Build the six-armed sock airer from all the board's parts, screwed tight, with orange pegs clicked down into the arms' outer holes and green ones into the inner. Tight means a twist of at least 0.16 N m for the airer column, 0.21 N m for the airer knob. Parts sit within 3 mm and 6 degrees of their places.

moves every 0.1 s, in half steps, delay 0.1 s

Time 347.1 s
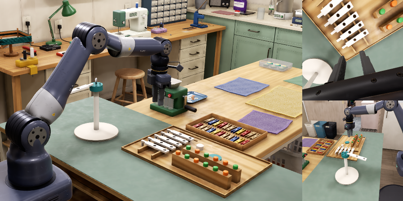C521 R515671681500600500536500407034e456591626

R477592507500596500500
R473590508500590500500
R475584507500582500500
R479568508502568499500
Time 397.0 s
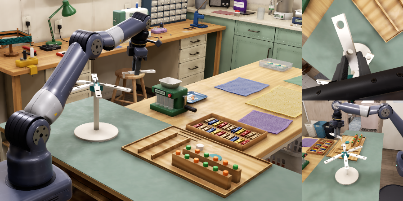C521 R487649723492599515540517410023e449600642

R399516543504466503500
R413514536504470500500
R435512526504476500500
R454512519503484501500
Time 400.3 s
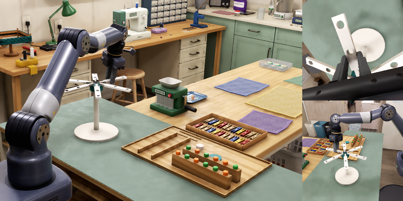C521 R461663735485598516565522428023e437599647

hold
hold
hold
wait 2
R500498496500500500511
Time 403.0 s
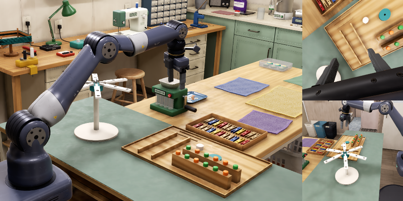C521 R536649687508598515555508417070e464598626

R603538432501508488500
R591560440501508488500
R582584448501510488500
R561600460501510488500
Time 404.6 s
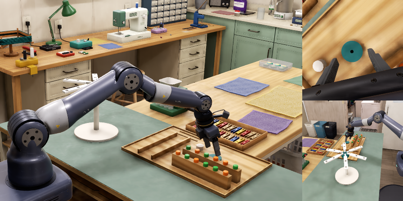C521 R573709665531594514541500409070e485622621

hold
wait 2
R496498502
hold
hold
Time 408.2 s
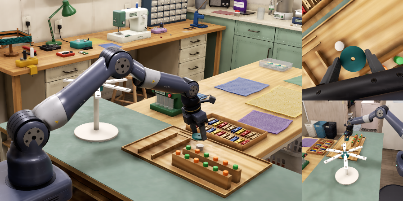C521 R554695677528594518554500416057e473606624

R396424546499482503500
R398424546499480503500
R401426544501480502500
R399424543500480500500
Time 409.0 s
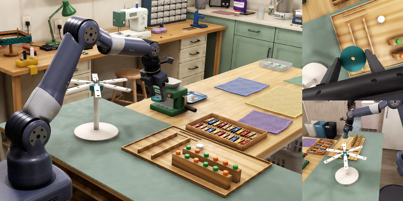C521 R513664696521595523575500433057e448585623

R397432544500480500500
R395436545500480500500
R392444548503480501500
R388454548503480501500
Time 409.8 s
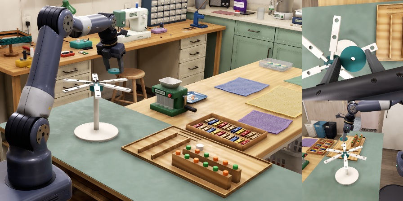C521 R465645718514594530591500458057e427577622

R425508533501488502500
R446510521500490500500
R466514512
R483514506
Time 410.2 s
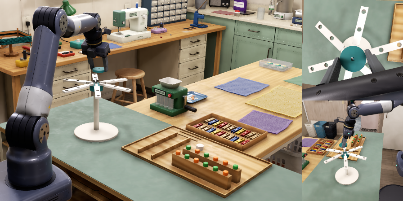C521 R450647725512594532594500466057e422578625

R494510501503498501500
hold
R500498496500500500500
hold
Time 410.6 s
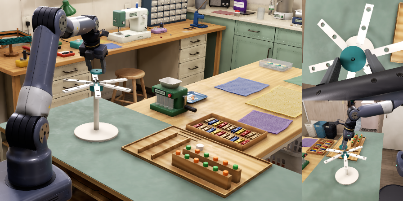C521 R448649725511594533594500467057e421578626

hold
R501498497
hold
R503498496
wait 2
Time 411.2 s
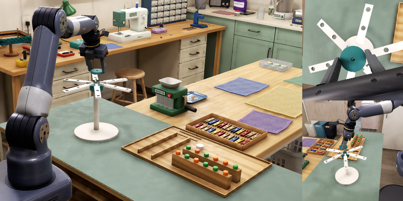C521 R449649725511594532594500467057e421578626

hold
R502500495
R501504493
R500506491
R498506492
R499506494501500502500
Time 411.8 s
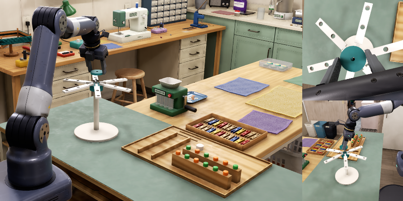C521 R449650724511594532594500467057e421578625

R499506494
R499508494
R499508494
R500508496
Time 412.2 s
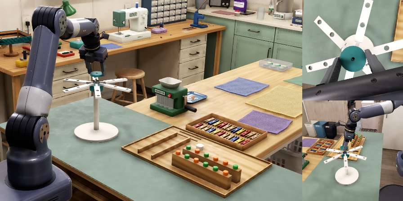C521 R448651724511594532594501467057e421578625

R500508496
R500510496
R501508497
R501508497
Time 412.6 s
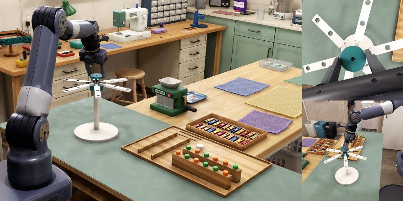C521 R448654723511594532594501467057e421578625

R501508497
R501498497
hold
hold
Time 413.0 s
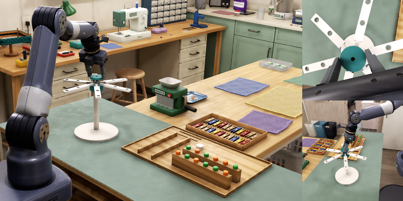C521 R448654723511594533594501467057e421578625

hold
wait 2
R503484501
R504472505
R503470507
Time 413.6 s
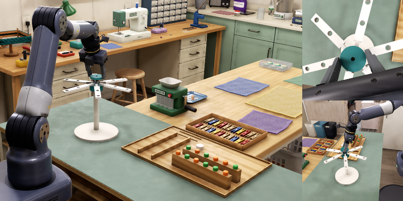C521 R449652724511594532594501467057e422578626

R504474509
hold
R502494499
hold
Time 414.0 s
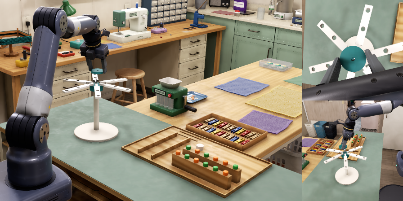C521 R449648726511594532594501467057e422578626

hold
R500500496
R499502494
R498504492499500503500
R496506491
R496508491
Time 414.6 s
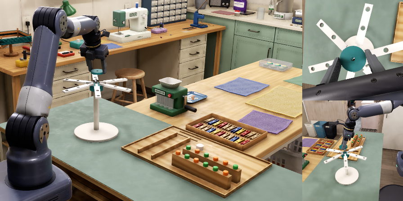C521 R449649725510594532594501467057e422578626

R497508493
R499508494
R499508494
R499508494
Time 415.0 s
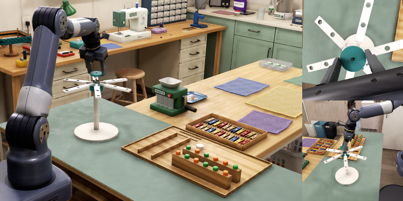C521 R448651724510594532594502467057e422578626

R498508496
R499508498
R501510497
R500510496
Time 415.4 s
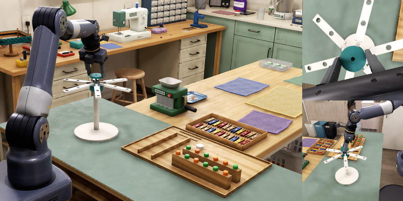C521 R448654724510594532594502467057e422578626

R500510496
R501508497
R501508497
R501508497
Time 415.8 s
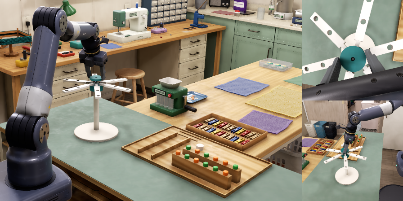C521 R448656724510594532594502467057e422578626

R501508497
R501510497
R501510497
R501510497
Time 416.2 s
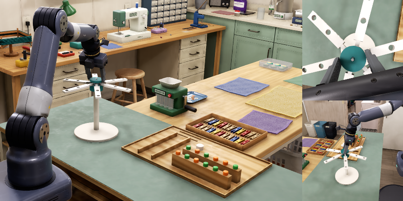C521 R448658724510594532594502467057e422579627

R501498497
hold
hold
hold
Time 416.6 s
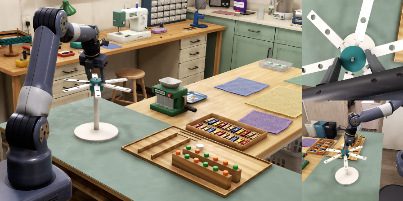C521 R448659724510594532594502467057e422579627

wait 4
R498496496
hold
hold
R501502497
R501506497
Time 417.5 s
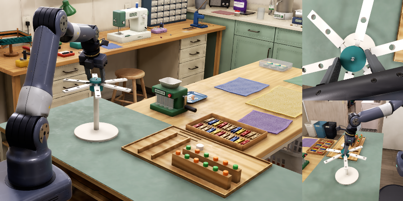C521 R448658724510594532594502467057e422578627

R501508497
R501508497
R501506497
R501498497
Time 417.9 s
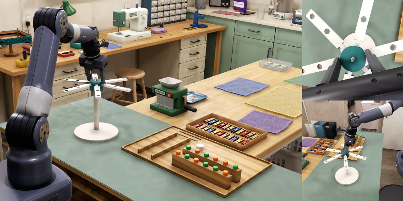C521 R448660724510594532594502467057e422579627

hold
hold
hold
hold
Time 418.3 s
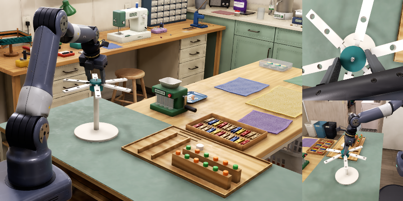C521 R448660724510594532594502467057e422579627

hold
R501498497500500500512
hold
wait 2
R499490498
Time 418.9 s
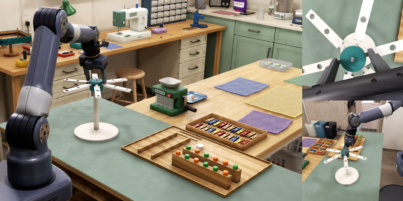C521 R448660724510594532594502467069e422579627

R499472498
R514458491500502500474
R543456482500504500500
R575460472500506500500
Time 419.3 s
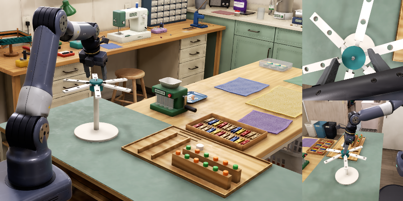C521 R450654723510594532594501466069e423578625

R604468462500510500500
R617474458500512500500
R625480455500514500500
R625492455499514498500
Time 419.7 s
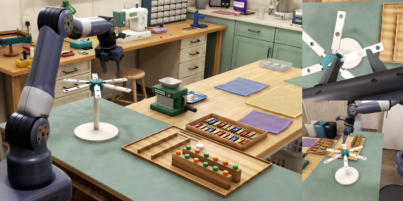C521 R469648716512594531592502460058e428577622

R623510456499514498500
R621528457499514498500
R617546457499514498500
R609560460499514498500
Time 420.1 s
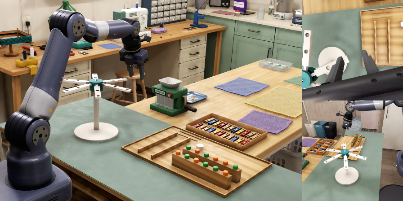C521 R495649707515595529587501451043e438580622

R602572463500512500500
R594580465502512499500
R594584465501514497500
R590584467501512497500
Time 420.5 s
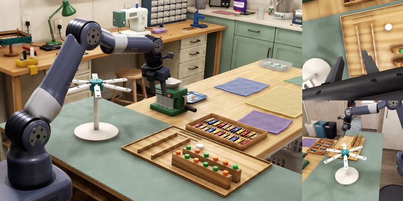C521 R521667698518595527581501442043e454590625

R592586466501512497500
R591586464501512497500
R590584467499512498500
R583578470499512498500
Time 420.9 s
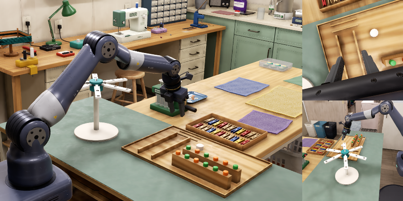C521 R539684692521594526577500436043e465599627

R573572472501510497500
R558556477502508499500
R540540486502506499500
R528532494
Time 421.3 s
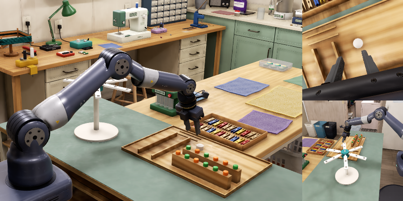C521 R556701686523594524571500430043e477615628

R517526499501502497500
R509520500
hold
hold
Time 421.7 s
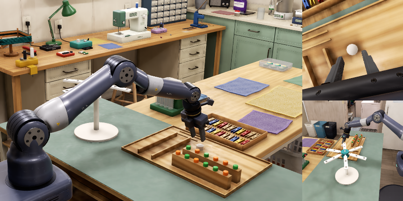C521 R559706686524594524570500429043e479619628

R497496499500500500500
hold
R501506502
R505522506
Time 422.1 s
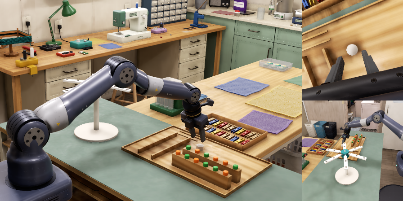C521 R559706686524594524570500429043e479619628

R507534510
R507538510
R509536509
R508530507
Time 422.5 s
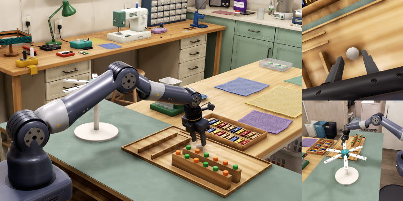C521 R561713688524594524570500429043e481626630

R504520505
R501510502
hold
hold
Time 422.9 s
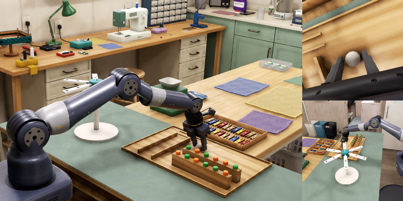C521 R562718689524594524570500429043e483631631

R499498498500500500460
R499498498500500500460
R499498498500500500460
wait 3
R499498498500500500466
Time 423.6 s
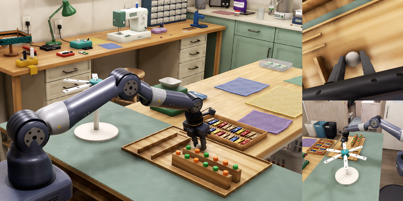C521 R562717689524594524570500429032e483631631

hold
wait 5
R497498499
R496498500
hold
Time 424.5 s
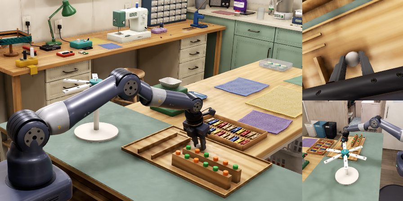C521 R562717689524594524570500429031e483631631

hold
hold
R499480498
R493458499500496500500
R470436507496484500500
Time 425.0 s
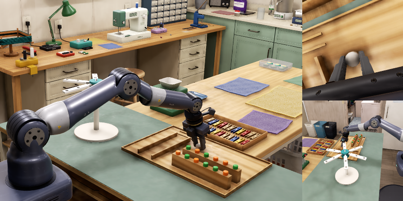C521 R562716689524594524570500429031e482630631

R443426516489468501500
R418420523486454502500
R405420524484446503500
R402420526486442504500
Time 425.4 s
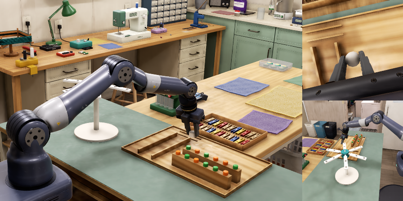C521 R551701692519596522584496446031e476618631

R400418527486440504500
R400418527489440505500
R400420527490440507500
R398418528492440506500
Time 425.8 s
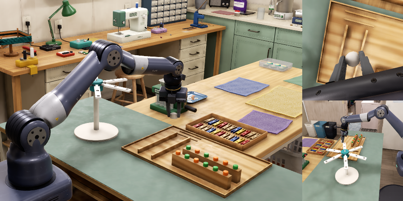C521 R530684698508598518599495487031e465605633

R398418528494440507500
R400418527497440508500
R398418528497438508500
R396420527499438507500
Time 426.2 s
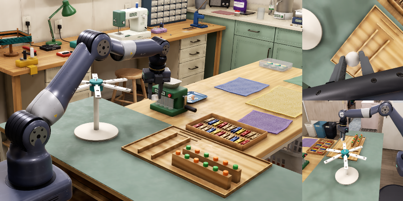C521 R506665706494599514593500537031e453596634

R396424527502440510500
R392430528503438512500
R388440530505438511500
R381454534508436512500
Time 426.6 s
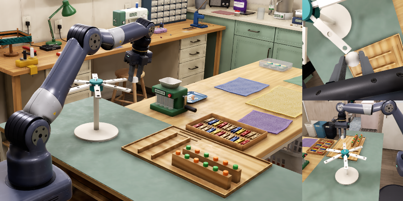C521 R483650712482598509566505575031e445593637

R378468533509438514500
R387488528508446512500
R399500525510454511500
R419506520509464509500
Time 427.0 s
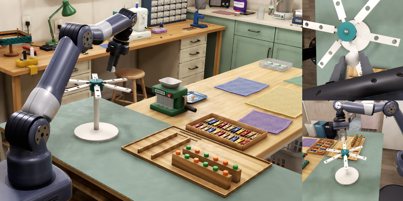C521 R461644719472596505533505594031e439593640

R444508513508474507500
R468512506504484505500
R483514501503492501500
R493510499
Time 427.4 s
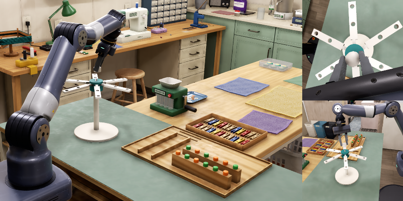C521 R447647723466594503511501599031e435593643

hold
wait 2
R501498497
R501500497
R501506497
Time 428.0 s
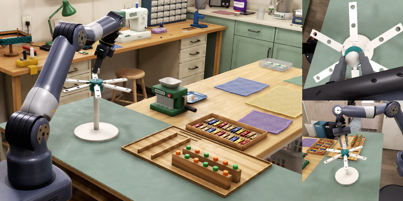C521 R446648723466594503510500599031e435593643

R500508496
R500508496
R500508496500500500500
R501510497
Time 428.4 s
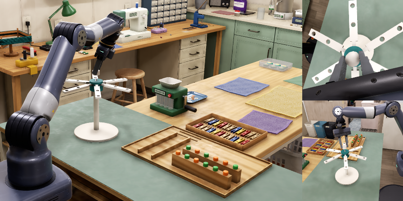C521 R447650723466594503510500599031e435593643

R501510497
R500508496
R500508496
R500508496500500500500
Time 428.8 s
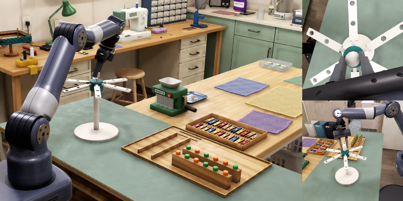C521 R447653723466594503510501599031e435594643

R501510497
R501510497
R500508496
R500508496
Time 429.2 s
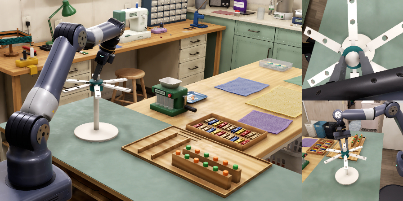C521 R447655723466594503510501599031e435594643

R501506497
R501498497
hold
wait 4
R501498497500500500513
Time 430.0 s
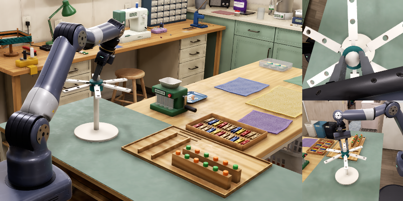C521 R447656723466594503510501599031e435594643

hold
hold
hold
R500498496502494499500
